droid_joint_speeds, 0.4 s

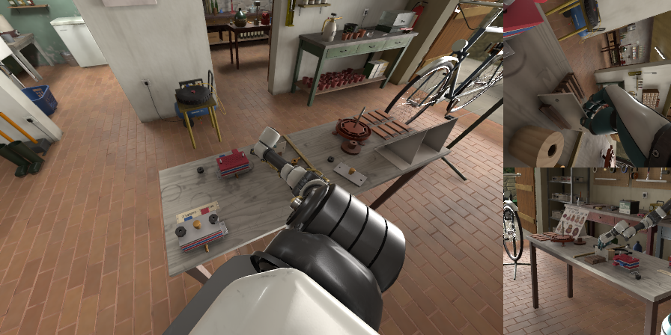R joints 11 43 63 -1 -52 16, 405 -698 89, -25 -50 -83, 89 -45 0, 0, tips 14 40 124, 23 54 125, 6 54 126, -10 40 62, -21 39 56. Torso joints 429. Base. Head -50 49. Camera 42 -66 729, 42 -50 -75, -77 -64 0

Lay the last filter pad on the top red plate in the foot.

[-0.18, 0.23, 0.43, 0.22, -0.23, 0.26, 1.00, 0.000, 0.000, 0.000, 0.000, 0.000, 0.000, 0.000, 0.000, 0.000, 0.000, 0.000, -0.006, -0.001, 0.000, -0.004, 0.000, 0.000, 0.000, 0.000, 0.00, 0.00]
